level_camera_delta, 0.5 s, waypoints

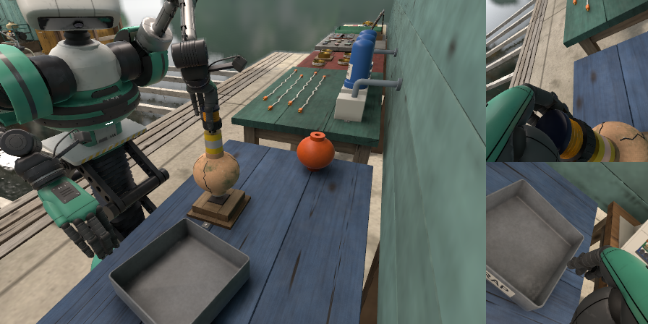R -331 429 415, -6 100 4, 86 7 -51, 96, tips 15 -12 123, 21 106 124, 4 106 125, -13 107 122, -28 104 102. L -96 299 702, 0 100 1, -1 1 -100, 44, tips 15 -18 124, 21 -77 125, 4 -76 126, -12 -70 122, -28 -72 109. Base. Camera 1335, -2 53 85, 100 3 0

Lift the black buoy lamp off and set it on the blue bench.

R501500500t500501501i500499501m500498500r500498500l500499501 L501488501500500500485t502486498i499510498m500504499r500500500l500500500 B500500500
